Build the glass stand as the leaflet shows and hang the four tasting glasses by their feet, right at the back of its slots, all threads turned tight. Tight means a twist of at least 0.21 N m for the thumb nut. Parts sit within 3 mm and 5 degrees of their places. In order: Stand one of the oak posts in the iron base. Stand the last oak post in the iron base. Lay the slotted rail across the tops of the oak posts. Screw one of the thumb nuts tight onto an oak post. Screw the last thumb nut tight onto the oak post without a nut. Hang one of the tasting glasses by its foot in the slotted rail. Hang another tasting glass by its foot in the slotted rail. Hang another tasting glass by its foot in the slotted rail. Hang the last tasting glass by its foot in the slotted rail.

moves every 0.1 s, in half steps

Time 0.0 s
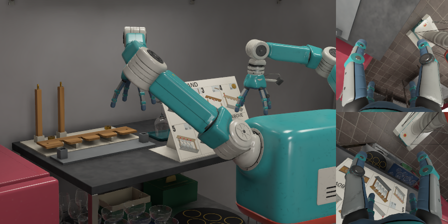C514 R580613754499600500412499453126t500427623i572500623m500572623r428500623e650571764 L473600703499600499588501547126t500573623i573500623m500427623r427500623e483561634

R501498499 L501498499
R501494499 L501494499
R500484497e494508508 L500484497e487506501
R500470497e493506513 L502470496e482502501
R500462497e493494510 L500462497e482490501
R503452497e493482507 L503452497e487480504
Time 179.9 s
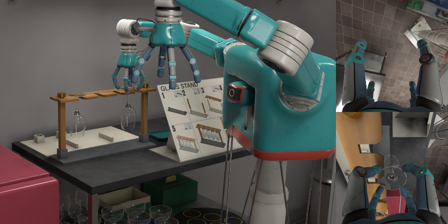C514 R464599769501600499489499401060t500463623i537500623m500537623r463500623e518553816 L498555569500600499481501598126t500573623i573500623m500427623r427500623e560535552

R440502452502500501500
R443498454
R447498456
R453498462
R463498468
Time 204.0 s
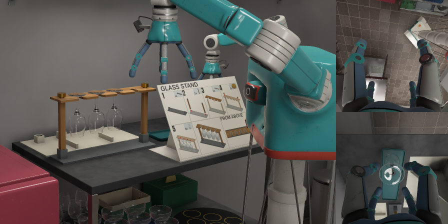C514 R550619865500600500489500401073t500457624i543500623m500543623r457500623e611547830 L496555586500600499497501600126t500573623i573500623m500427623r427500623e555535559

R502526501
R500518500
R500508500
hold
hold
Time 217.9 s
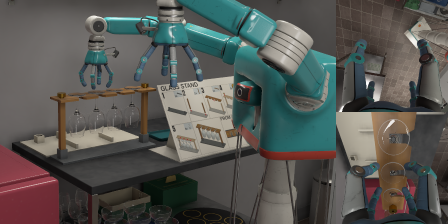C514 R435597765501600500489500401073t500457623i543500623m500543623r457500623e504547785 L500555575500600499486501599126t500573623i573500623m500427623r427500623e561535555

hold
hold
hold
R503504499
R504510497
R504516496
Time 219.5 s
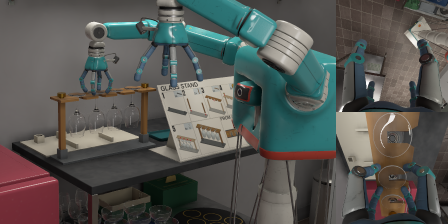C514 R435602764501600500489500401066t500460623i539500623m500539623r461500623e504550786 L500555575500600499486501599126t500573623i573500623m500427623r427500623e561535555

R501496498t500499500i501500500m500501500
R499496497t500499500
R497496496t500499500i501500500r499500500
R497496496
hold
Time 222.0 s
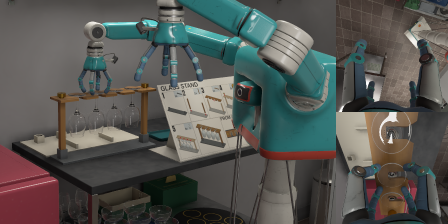C514 R434602763501600500489500401066t500460623i540500623m500540623r460500623e503550784 L500555575500600499486501599126t500573623i573500623m500427623r427500623e561535555

R503482499t500497500i503500500m500503500r498500500
R504466500t500489500i511500500m500511500r489500500
R509458500499500502500t500488500i512500500m500512500r488500500
R518460500
R536464500e521468529
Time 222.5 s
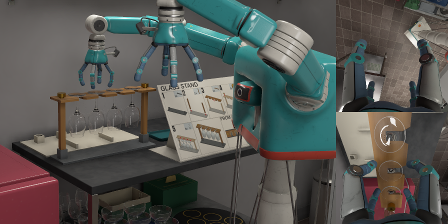C514 R436595763500600500489500401087t500449623i550500623m500550623r450500623e504546786 L500555575500600499486501599126t500573623i573500623m500427623r427500623e561535555

R555468498
R575466497
R584462497
R582462496
R576466496
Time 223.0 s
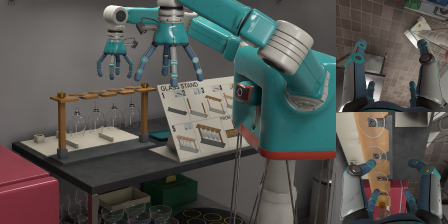C514 R454586762499600500489500401090t500448623i552500623m500552623r448500623e516538800 L500555575500600499486501599126t500573623i573500623m500427623r427500623e561535555

R562472497
R550478498
R537482498
R527488500
R514492498
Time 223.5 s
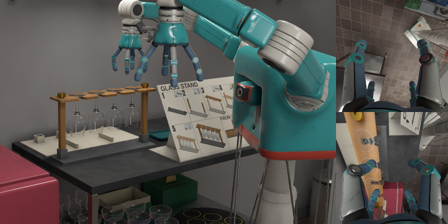C514 R466581761499600500489500401090t500448623i552500623m500552623r448500623e522536806 L500555575500600499486501599126t500573623i573500623m500427623r427500623e561535555

Re504492500
hold
hold
R502498501
hold
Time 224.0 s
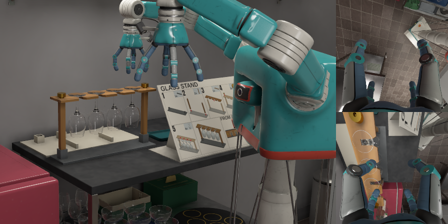C514 R467581761500600500489500401090t500448623i552500623m500552623r448500623e523535806 L500555575500600499486501599126t500573623i573500623m500427623r427500623e561535555

hold
hold
hold
hold
hold
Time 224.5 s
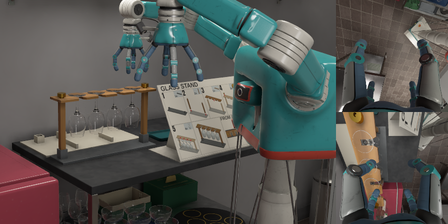C514 R467581761500600500489500401090t500448623i552500623m500552623r448500623e523535806 L500555575500600499486501599126t500573623i573500623m500427623r427500623e561535555

hold
hold
hold
hold
hold
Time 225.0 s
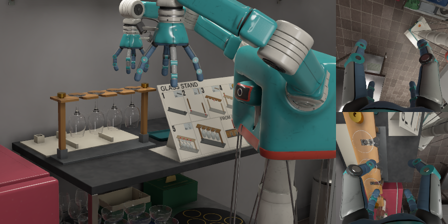C514 R467581761500600500489500401090t500448623i552500623m500552623r448500623e523535806 L500555575500600499486501599126t500573623i573500623m500427623r427500623e561535555

hold
hold
hold
hold
hold
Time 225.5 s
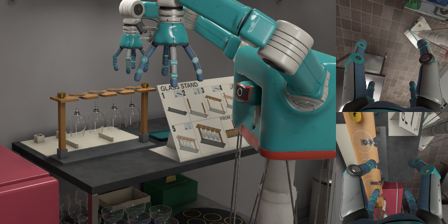C514 R467581761500600500489500401090t500448623i552500623m500552623r448500623e523535806 L500555575500600499486501599126t500573623i573500623m500427623r427500623e561535555

done
